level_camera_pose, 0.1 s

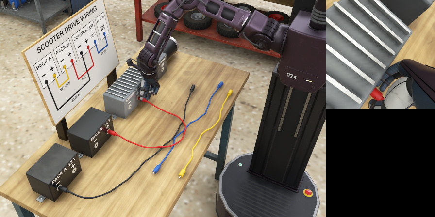R -86 1026 1165, -32 82 -48, 40 57 72, 23, tips 13 22 104, 20 57 105, 5 57 105, -8 34 55, -18 33 50. Base. Camera 1072, 0 68 73, 100 0 0
R479756541468582452540557572023t500500500i500500500m500500500r500500500l500500500 B500500500

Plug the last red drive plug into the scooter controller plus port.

R478757541468582452540557572023i501500500m500501500l500499500
